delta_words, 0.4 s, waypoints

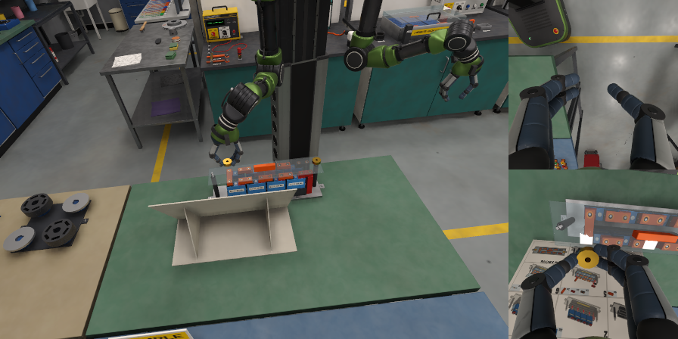R -134 646 736, -1 100 0, 97 1 26, 21, tips 0 -29 144, 12 9 146, -12 10 147. L 719 591 975, 1 100 -1, 100 -1 -1, 41, tips 0 30 145, 12 -28 146, -12 -29 146. Base. Camera 859, -5 69 73, 100 7 0

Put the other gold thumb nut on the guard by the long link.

R left 68 down 18 away 16 tipright 1 close 15t500515496i500490496m500487495 L right 0 open 1t500500500i500500500m500500500 B500500500
